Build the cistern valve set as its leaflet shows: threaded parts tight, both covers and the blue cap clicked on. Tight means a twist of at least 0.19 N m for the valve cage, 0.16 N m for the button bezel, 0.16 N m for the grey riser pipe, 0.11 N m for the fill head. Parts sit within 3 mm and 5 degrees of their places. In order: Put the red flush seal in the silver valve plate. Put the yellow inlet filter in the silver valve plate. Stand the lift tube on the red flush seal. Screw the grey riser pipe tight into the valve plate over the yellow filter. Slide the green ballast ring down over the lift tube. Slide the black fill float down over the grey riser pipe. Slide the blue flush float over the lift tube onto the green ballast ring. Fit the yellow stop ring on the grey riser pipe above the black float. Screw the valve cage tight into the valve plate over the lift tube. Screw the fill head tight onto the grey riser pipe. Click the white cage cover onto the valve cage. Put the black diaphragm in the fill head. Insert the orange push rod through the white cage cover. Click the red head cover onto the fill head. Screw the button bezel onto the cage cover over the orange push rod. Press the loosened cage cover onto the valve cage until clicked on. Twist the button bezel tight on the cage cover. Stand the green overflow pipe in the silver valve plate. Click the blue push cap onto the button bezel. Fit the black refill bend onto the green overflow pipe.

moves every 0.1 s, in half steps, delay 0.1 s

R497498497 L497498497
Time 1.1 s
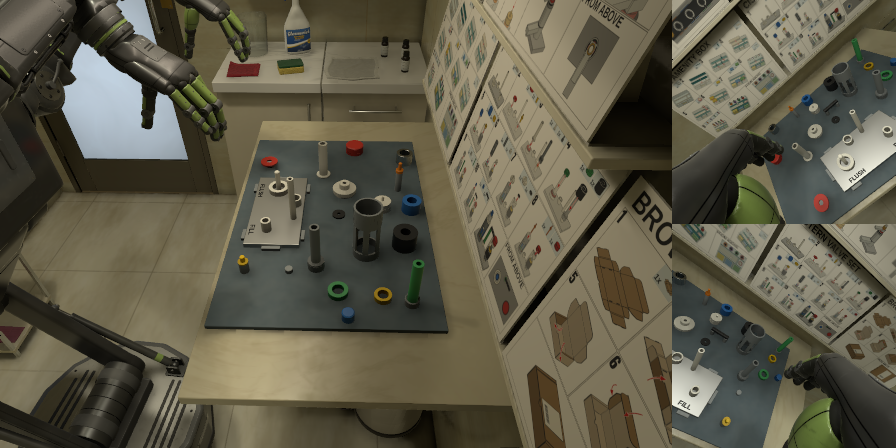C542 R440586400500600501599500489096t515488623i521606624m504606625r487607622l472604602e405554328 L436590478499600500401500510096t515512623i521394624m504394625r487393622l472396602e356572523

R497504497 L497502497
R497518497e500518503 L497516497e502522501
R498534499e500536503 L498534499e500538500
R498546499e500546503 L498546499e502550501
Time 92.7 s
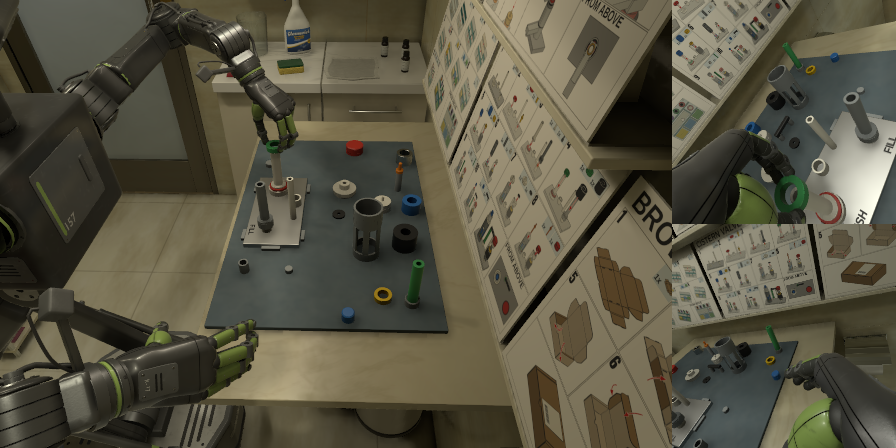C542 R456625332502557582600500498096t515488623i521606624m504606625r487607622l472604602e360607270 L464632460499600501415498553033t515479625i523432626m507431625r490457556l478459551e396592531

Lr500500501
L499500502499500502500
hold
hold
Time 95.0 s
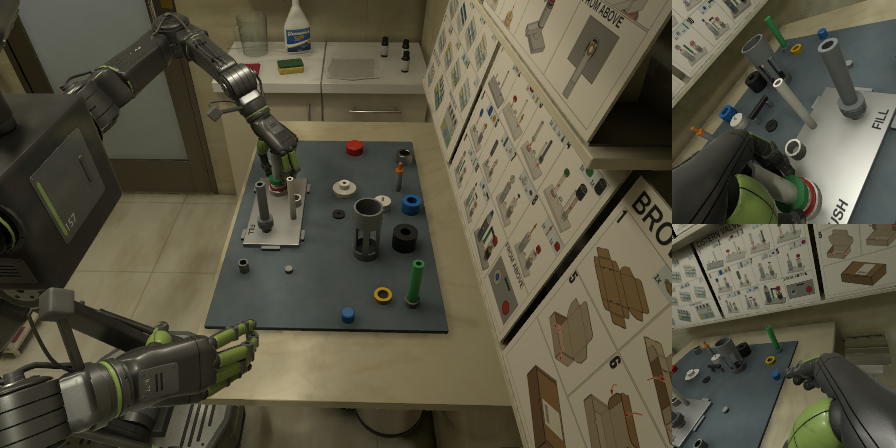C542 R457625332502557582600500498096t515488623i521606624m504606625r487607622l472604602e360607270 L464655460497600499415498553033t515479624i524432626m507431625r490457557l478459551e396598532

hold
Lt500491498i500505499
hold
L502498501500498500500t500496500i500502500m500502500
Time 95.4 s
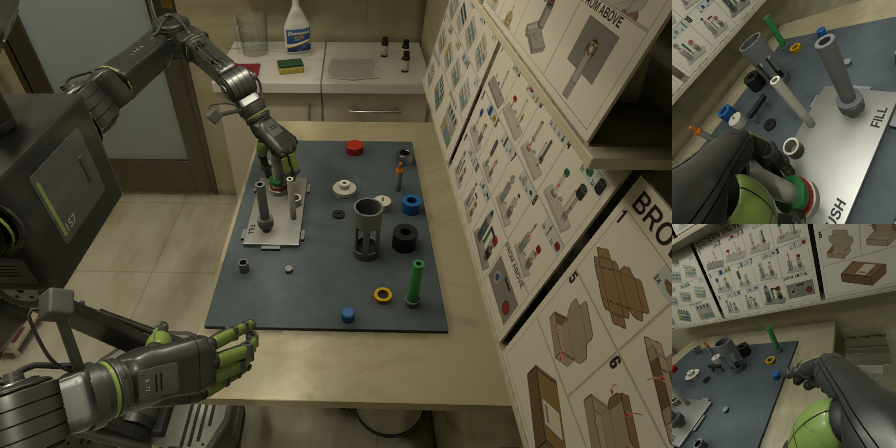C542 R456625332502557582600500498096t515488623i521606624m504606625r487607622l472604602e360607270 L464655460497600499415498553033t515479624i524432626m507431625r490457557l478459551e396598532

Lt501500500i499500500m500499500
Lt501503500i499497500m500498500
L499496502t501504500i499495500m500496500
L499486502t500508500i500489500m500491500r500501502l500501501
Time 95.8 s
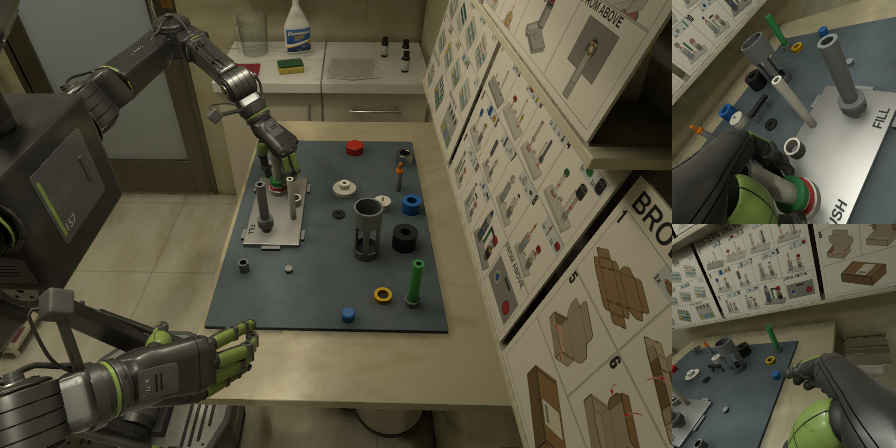C542 R456625332501557582600500498096t515488623i521606624m504606625r487607622l472604602e360607270 L464655460497600499415498552038t516482624i523429626m507429625r490457557l478459551e396598532

L497472500t500505500i500491500r500502504l500501503
L500450500r500500504l501503504
L500426500i500499500r500500504l501501506
L500416500500502500500t500499500r500500504l501500504e495472496
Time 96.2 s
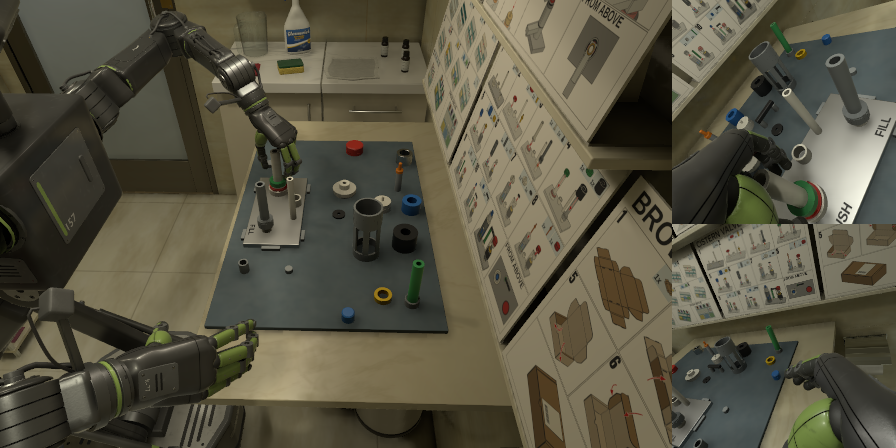C542 R456625332501557582600500498096t515488623i521606624m504606625r487607622l472604602e360607270 L464645460497600499415498552051t516486624i523420626m507421625r490458561l479461555e396596532

L499420502r500501502l501500503e497470495
L497436500r499500502l500500502
L500456500r500500502l500500502
L500476500
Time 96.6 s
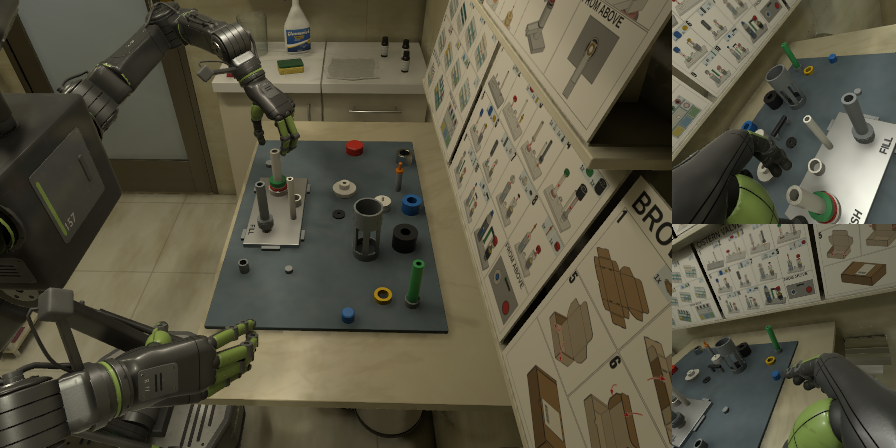C542 R456625332502557582600500498096t515488623i521606624m504606625r487607622l472604602e360607270 L464631460497600499415498553050t516486624i523421626m507421625r490458564l479461559e395591531

Lr500501501
Lr500501501
hold
Lr500501501
B502495500
B506483500
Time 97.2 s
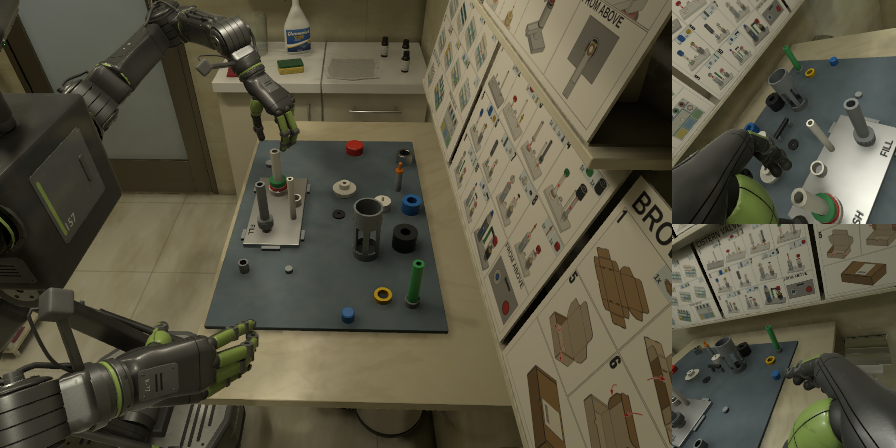C542 R456625332502557582600500498096t515488623i521606624m504606625r487607622l472604602e360607270 L464630460497600499415498553050t516486624i523421626m507421625r490460566l479461559e396591530

B511470500
L504498488 B513464500
B511469499
B506483500
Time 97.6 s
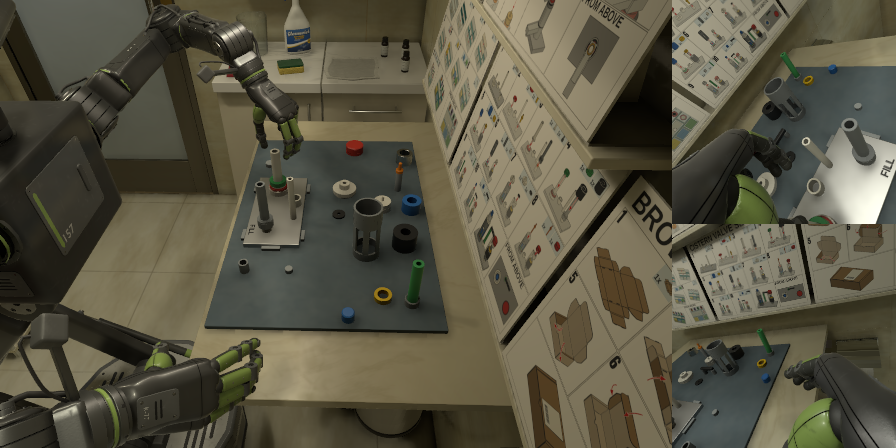C542 R460625322502557582600500498096t515488623i521606624m504606625r487607622l472604602e364607260 L468630449497600499415498553050t516486624i523421626m507421625r490460566l479461559e400590520

hold
hold
hold
hold
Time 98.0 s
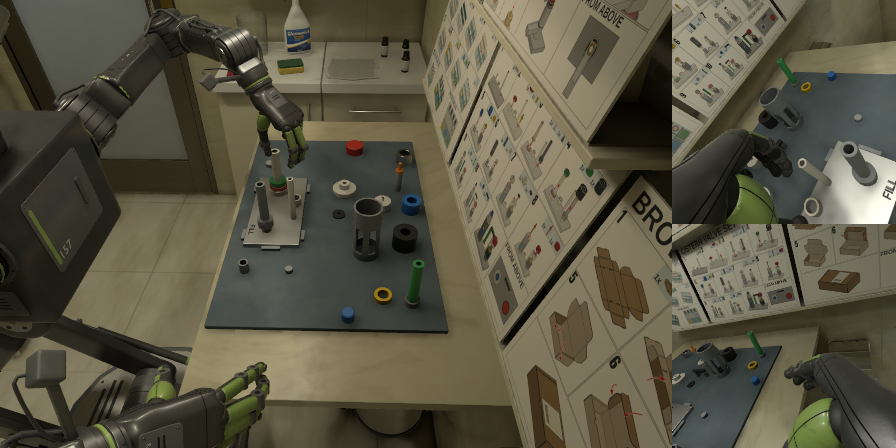C542 R461624319502558582600499499096t515488623i521606624m504606625r487607622l472604602e365607255 L469630446497600499415498553050t516486624i523421626m507421625r490460566l479461559e400591516

hold
hold
hold
hold
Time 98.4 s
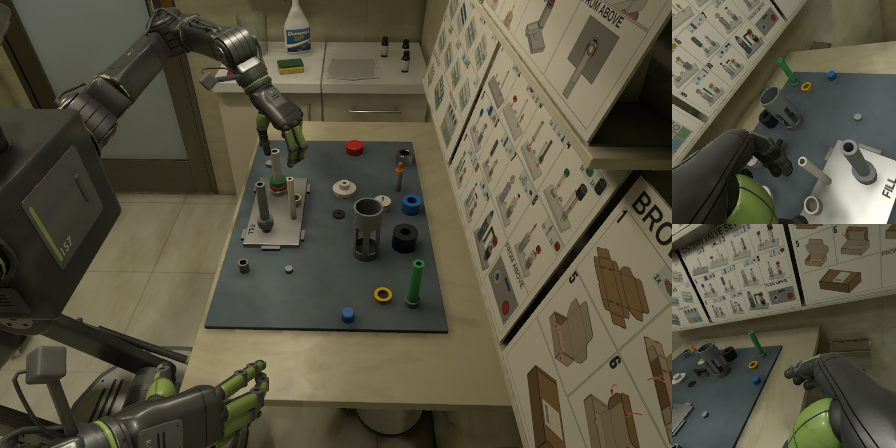C542 R462625317501557582600500498096t515488623i521606624m504606625r487607622l472604602e365607255 L469630444497600500415497553050t516486624i523421626m507421625r490460566l479461559e401591516

L504480501t499502500i500498500m500498500
L518464494t499511500i500489500m500489500
L548468479
L576480466501500498500
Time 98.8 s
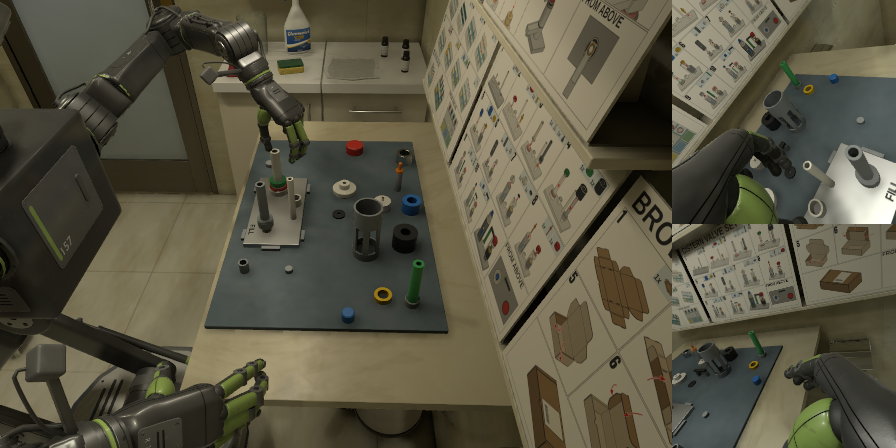C542 R462625318502557582600500498096t515488623i521606624m504606625r487607622l472604602e365607255 L472625444497600499415498553061t515491625i523415626m507415625r490460566l479461559e405587513

L594492460e572466445
L599498459e575472439
L599500459500500497500e573482435
L598500458e571490431
